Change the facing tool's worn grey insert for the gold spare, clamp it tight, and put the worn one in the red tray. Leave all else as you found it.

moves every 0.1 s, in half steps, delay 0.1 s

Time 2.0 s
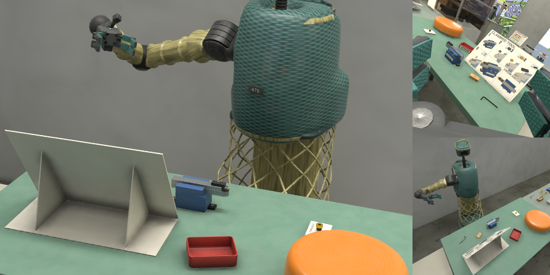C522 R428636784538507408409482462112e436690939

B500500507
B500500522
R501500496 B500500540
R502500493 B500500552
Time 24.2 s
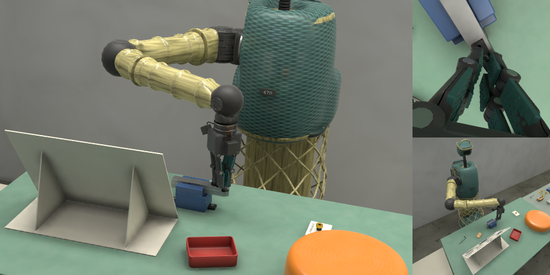C522 R518689649500600500584500554009e437633737

R504500501499482498508
hold
hold
hold
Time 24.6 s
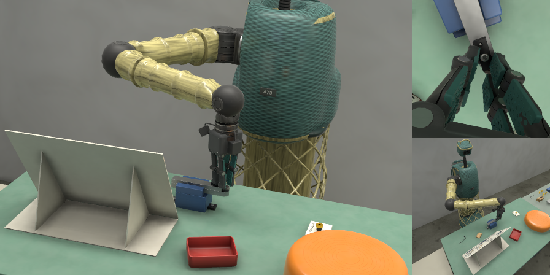C522 R519690649500600500580500561017e437633737

hold
hold
R495498497500542500500
R488496495500586500500
R486496496501604502500e497496503
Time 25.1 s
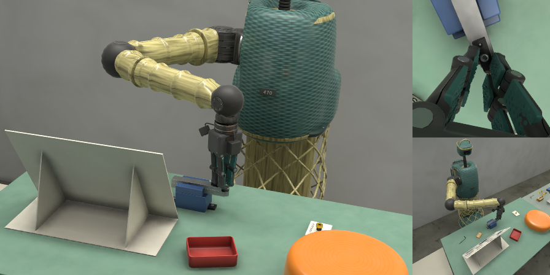C522 R518689649501600500591499543017e437632738

R487498500501606502500
R490500501500604500500
R489500505498604501500
R490498507499604503500
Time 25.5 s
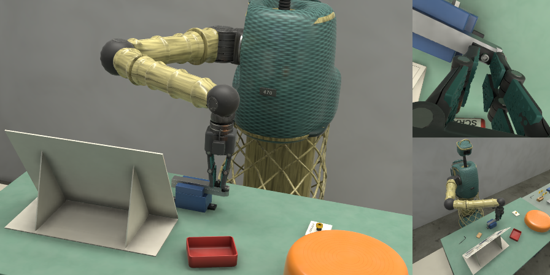C522 R515689649501600500594500467017e435630739

R490498507501604502500e492492509
R492500509500600500500e490498509
R493502511500600500500e490496509
R495498512500600500500e490494509
